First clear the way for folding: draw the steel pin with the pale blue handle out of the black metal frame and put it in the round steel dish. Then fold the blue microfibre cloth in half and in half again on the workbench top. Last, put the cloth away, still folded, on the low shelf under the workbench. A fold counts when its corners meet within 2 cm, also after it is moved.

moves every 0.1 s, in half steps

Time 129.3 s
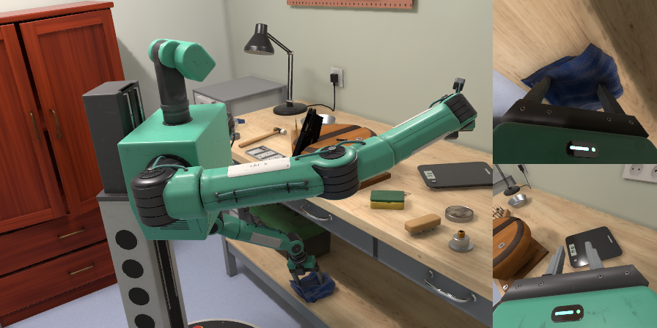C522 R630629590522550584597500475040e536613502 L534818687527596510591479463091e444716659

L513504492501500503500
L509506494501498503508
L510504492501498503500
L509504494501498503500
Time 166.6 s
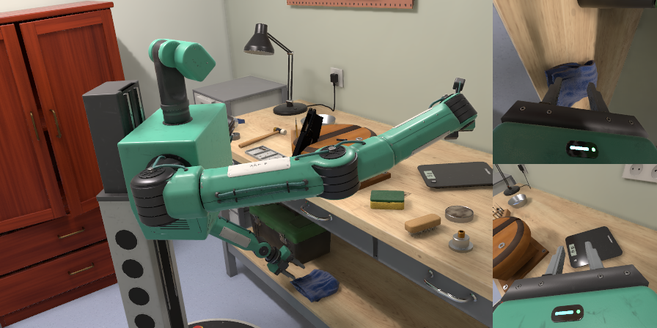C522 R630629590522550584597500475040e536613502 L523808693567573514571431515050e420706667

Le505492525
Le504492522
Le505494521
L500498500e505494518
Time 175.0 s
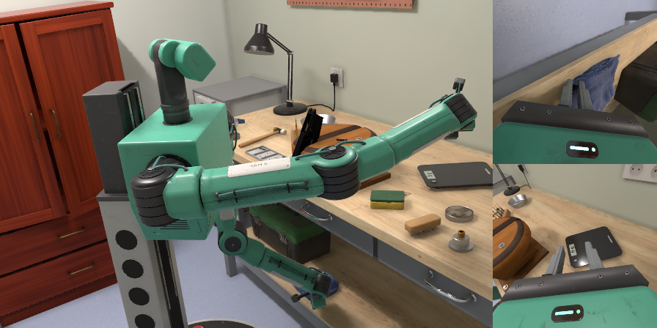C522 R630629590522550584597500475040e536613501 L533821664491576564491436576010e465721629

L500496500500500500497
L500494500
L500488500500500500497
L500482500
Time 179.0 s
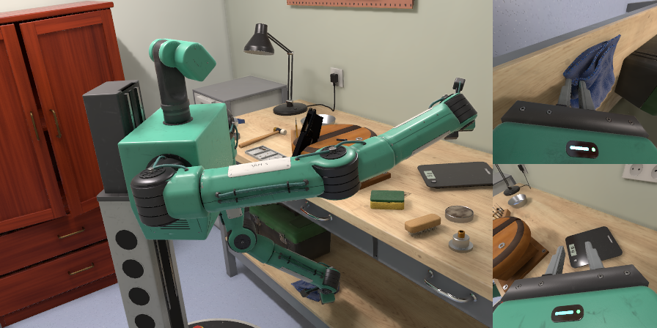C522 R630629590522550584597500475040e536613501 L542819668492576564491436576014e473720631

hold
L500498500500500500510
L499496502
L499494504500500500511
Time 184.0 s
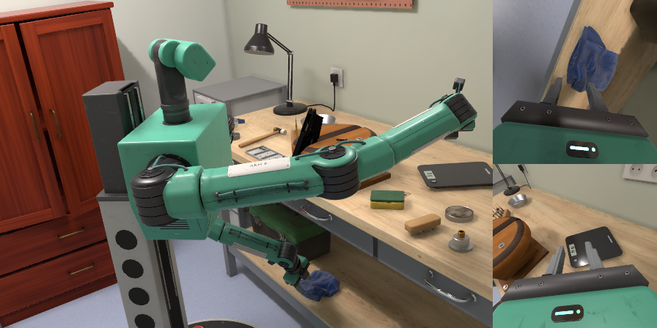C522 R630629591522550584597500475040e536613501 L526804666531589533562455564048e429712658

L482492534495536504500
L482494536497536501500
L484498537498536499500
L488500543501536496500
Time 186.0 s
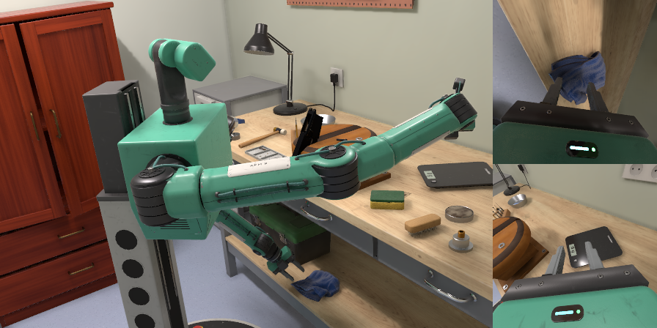C522 R630629591522550584597500475040e536613501 L521808688561579507578438508048e425696688

L478502500501504496500
L471504500501504496500
L463506497500506493500
L460506499501506491500
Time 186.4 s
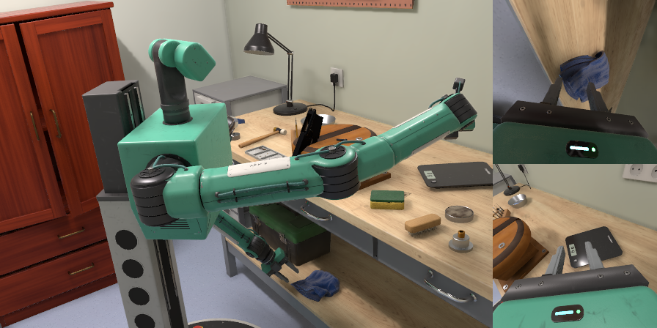C522 R630629591522550584597500475040e536613501 L515810688565576504576435505048e420697684

L461506497500504493500
L467504499501504496500
L477504499501504496500
L484502499
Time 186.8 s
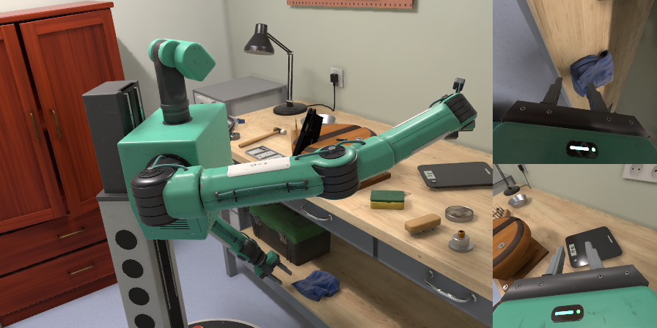C522 R630629590522550584597500475040e536613501 L509811688568573503573432503048e415697678

hold
hold
hold
L505498496501502503500
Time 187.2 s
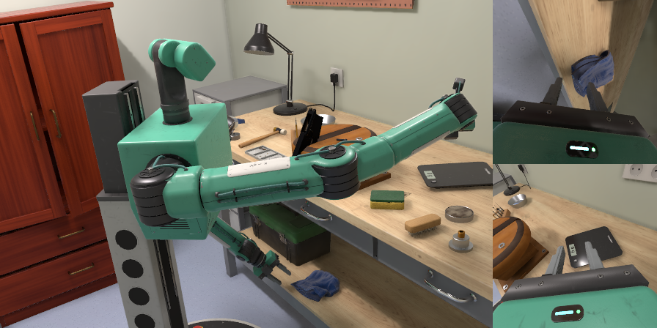C522 R630629591522550584597500475040e536613502 L508811688568574503574432503048e415697678

L512498496501504506496
L523500494500506510500
L528500490500506514496
L534502489500506517500
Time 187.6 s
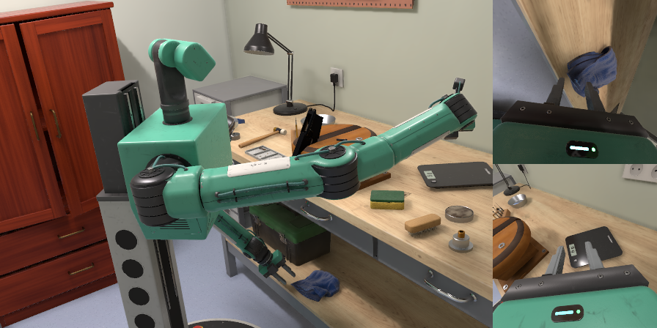C522 R630629591522550584597500475040e536613502 L514812686561579500579439500040e421695687

L536504491500506517500
L532506493500504514500
L525508495499502512500
L517508497499502509500
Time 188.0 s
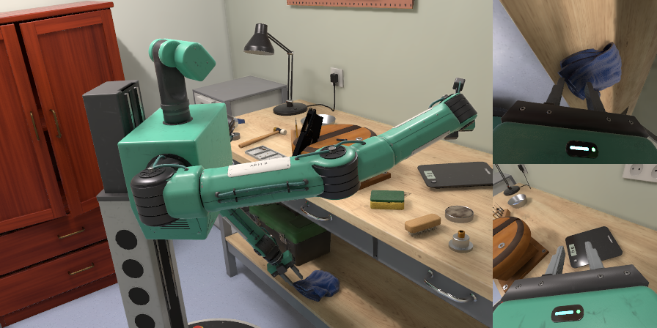C522 R630629591522550584597500475040e536613501 L520814685553585499585447498040e435692698

L511508498499502504497
L504510498
L499512497
L501510498
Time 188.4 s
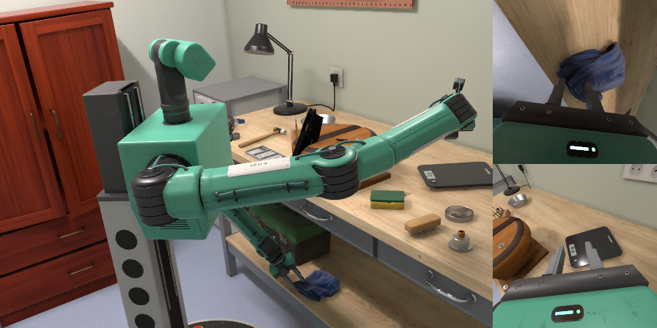C522 R630629590522550584597500475040e536613501 L521816685552585498585448497037e439693699

L501506498
L498504499
L498502499
hold
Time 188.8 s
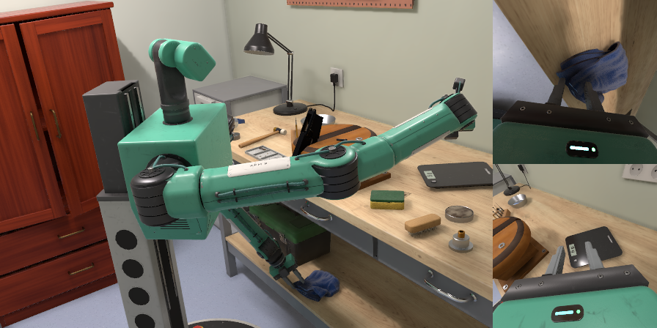C522 R630629590522550584597500475040e536613501 L521818685552585498585448497037e440694697

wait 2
L502498501
hold
L506498499
L508496498
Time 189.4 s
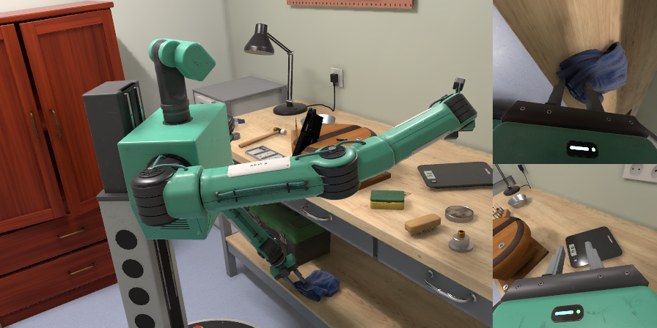C522 R630629591522550584597500475040e536613501 L522818685552585498585448497037e441695698

L510496500
L510496500
L507496500
L503496499
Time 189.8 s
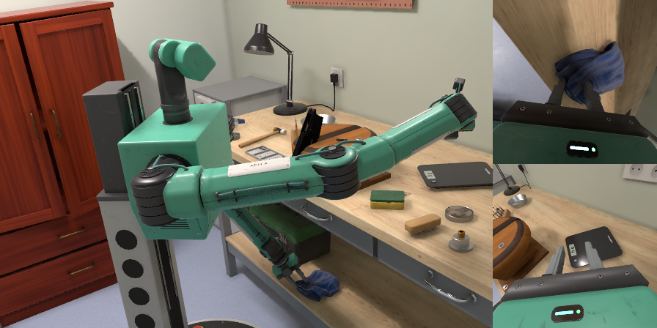C522 R630629591522550584597500475040e536613501 L524817685552585498585448497037e443694698

L501498498
hold
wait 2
L498498499500500500497
L496500499500500500496
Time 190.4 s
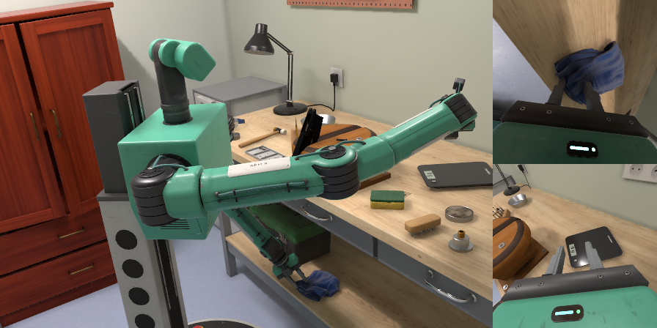C522 R630629590522550584597500475040e536613501 L524817685552586498585448497034e443694698

L493500500500500500496
L491500499
L491502499500500500496
L490502500
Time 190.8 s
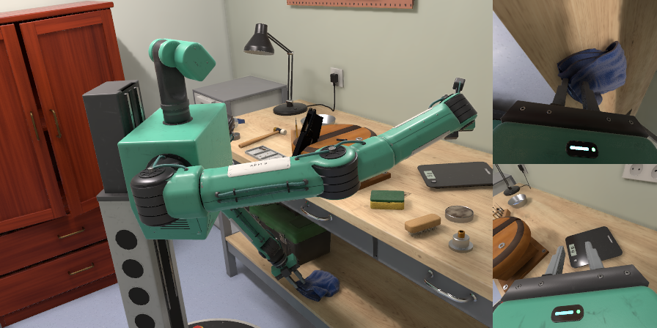C522 R630629590522550584597500475040e536613501 L523818685552586498586448497026e442695698

L492502502502500501496
L492502502
L493500500500500500496
L493500500
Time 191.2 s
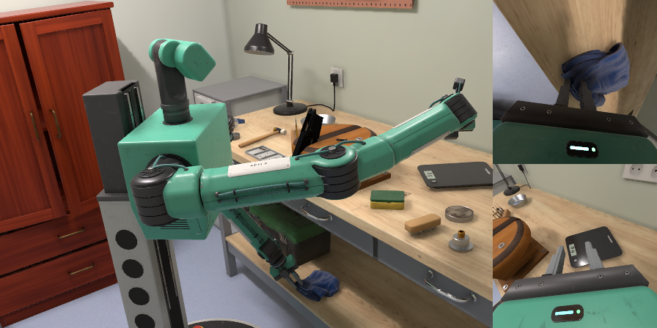C522 R630629591522550584597500475040e536613501 L521819685551586498586449497018e441695697

L496498499501500498496
hold
L498496499500500500496
L500494500
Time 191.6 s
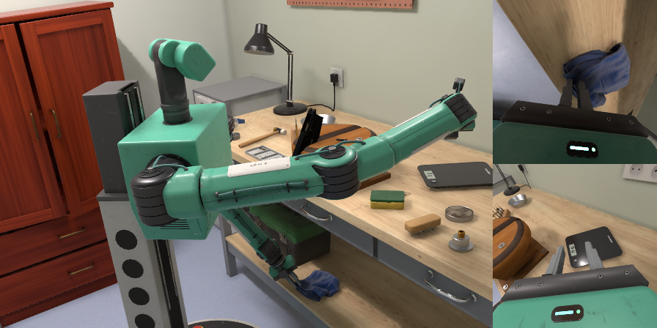C522 R630629590522550584597500475040e536613501 L520819685551586498586449497010e440695697

L499488502500500500497
L499484502
L501486503500500500497
L499490502
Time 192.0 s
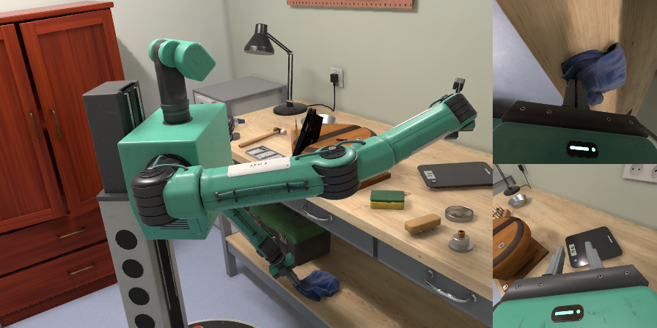C522 R630629591522550584597500475040e536613501 L520816685551586498586449497002e440693699

hold
hold
hold
L499498502499500497506
L499498504501500496500
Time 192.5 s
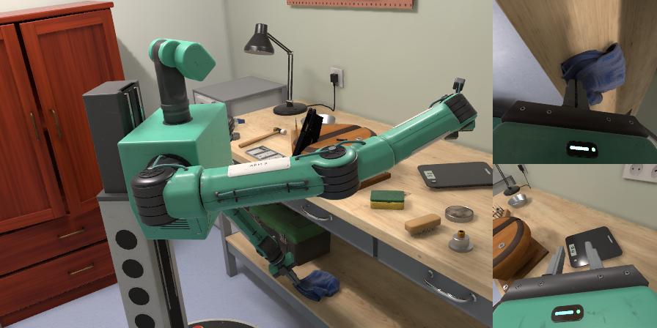C522 R630629591522550584597500475040e536613501 L520816686552586498586448497002e439693699

L497498508500500493500
L496500509501498491500
L495500514500498490500
L494500513500496490500
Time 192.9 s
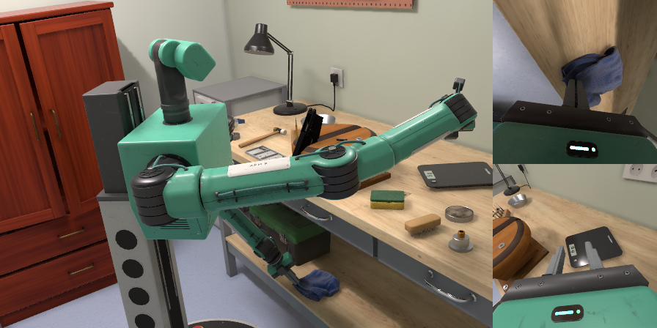C522 R630629590522550584597500475040e536613501 L520816688556583498583444498002e435695695

L494498515500494490500
L494498515501494491500
L495498514501494491500
L494500513501494491500
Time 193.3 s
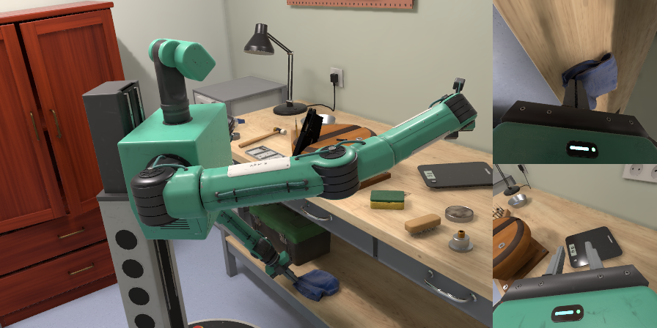C522 R630629590522550584597500475040e536613501 L519816691561579501579439501002e430698689

L495498511501496491500
L497498508
L498498503
hold
